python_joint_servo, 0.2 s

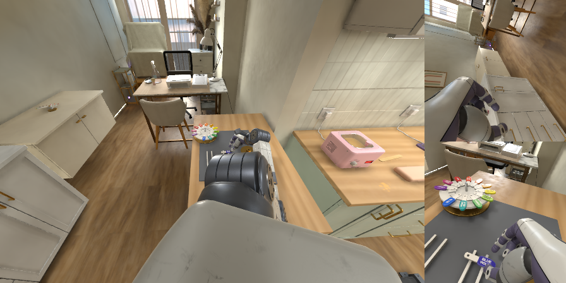R joints -24 13 85 102 52 -74 5, 144 -682 54, 42 16 -89, 36 -93 0, 12, tips 15 28 124, 15 66 126, 6 44 74, -10 40 66, -21 39 60. L joints 93 93 -80 125 99 -49 -48, 480 339 324, 55 15 -82, -35 93 -6, 12, tips 15 -28 125, 16 -66 126, 7 -43 74, -10 -40 66, -22 -39 59. Torso joints 782. Base. Head -73 42. Camera 75 -80 640, 22 -71 -67, -96 -29 0
right.servo_j([-0.424, 0.235, 1.480, 1.780, 0.916, -1.287, 0.091])
right.gripper.move(0.012)
right.move_thumb(0.015, 0.028, 0.124)
right.move_index(0.015, 0.066, 0.126)
right.move_middle(0.006, 0.044, 0.074)
right.move_ring(-0.010, 0.040, 0.066)
right.move_little(-0.021, 0.039, 0.060)
left.servo_j([1.623, 1.620, -1.402, 2.179, 1.726, -0.849, -0.840])
left.gripper.move(0.012)
left.move_thumb(0.015, -0.028, 0.125)
left.move_index(0.016, -0.066, 0.126)
left.move_middle(0.007, -0.043, 0.074)
left.move_ring(-0.010, -0.040, 0.066)
left.move_little(-0.022, -0.039, 0.059)
torso.move(0.782)
base.move(0.000, 0.000, 0.000)
head.move(-1.272, 0.733)

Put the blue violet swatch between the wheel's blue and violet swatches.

right.servo_j([-0.419, 0.227, 1.473, 1.763, 0.914, -1.269, 0.075])
right.move_middle(0.006, 0.044, 0.073)
right.move_ring(-0.010, 0.041, 0.065)
left.move_thumb(0.015, -0.027, 0.125)
left.move_index(0.015, -0.066, 0.126)
left.move_ring(-0.010, -0.040, 0.065)
left.move_little(-0.021, -0.039, 0.059)
head.move(-1.269, 0.733)
